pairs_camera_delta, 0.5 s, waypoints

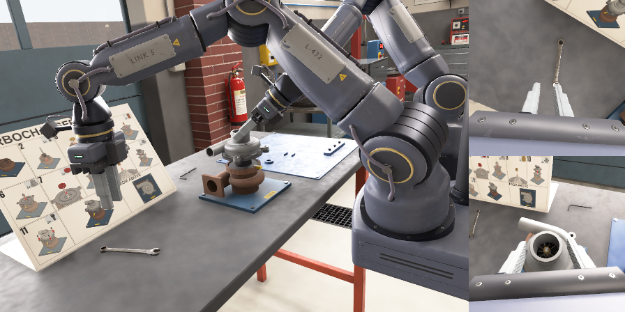R 19 -62 889, -68 62 39, 23 -33 92, 66. L -236 82 638, 10 94 32, 21 -34 92, 22. Base. Camera 394, -10 -94 -32

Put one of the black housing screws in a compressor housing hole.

R: position x=-2 y=-26 z=-8 grip=-40 | L: position x=+0 y=+0 z=+0 | base forward=+0 left=+0 turn_left=+0.0
